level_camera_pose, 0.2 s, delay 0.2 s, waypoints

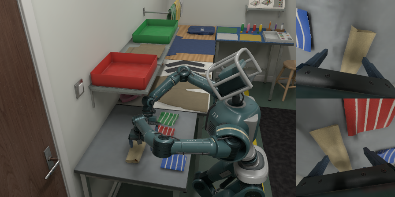R -37 1037 1321, -8 94 -33, 97 0 -23, 108. L -63 1036 1207, 3 99 13, -97 0 23, 108. Base. Camera 1095, -1 51 86, 100 3 0
R491759580492594467597500477108 L484759552503599513403500523108 B500500500

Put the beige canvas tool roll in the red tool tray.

R485762581492594467597500477108 L478761554503599513403500523108
